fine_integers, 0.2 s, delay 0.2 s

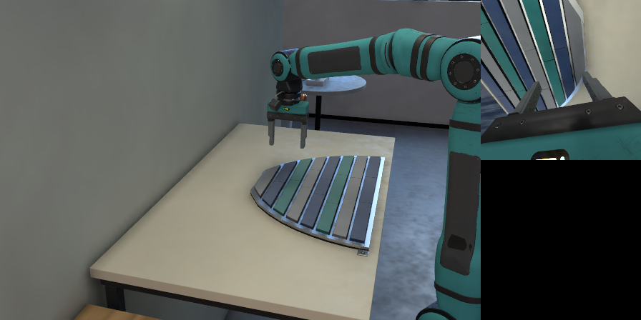R 581 -265 926, 0 0 -100, 99 14 0, 80. Camera 70 1096 1449, 41 -84 -37, -90 -44 -1
58144,-26469,92586,20564,23730,-9,8024

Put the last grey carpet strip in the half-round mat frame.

51951,-31868,102146,20583,23746,-88,8024
